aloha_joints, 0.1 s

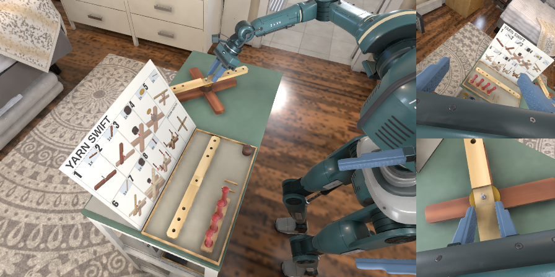R joints 55 75 -70 90 -88 41 -19, 530 -408 73, 52 28 -81, 46 -89 0, 31. L joints 40 90 21 141 -85 87 62, 335 298 463, 86 -9 -50, 1 -98 21, 110. Torso joints 445. Base. Camera 523 433 777, 1 -60 -80, -100 -5 2
[0.701, 1.569, 0.375, 2.467, -1.492, 1.517, 1.081, 1.00, 0.954, 1.301, -1.222, 1.576, -1.531, 0.714, -0.326, 0.28, 0.445, 0.000, 0.000, 0.000]

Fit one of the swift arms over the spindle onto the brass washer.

[0.701, 1.570, 0.375, 2.467, -1.492, 1.517, 1.081, 1.00, 0.954, 1.301, -1.222, 1.576, -1.532, 0.714, -0.326, 0.41, 0.445, 0.000, 0.000, 0.000]
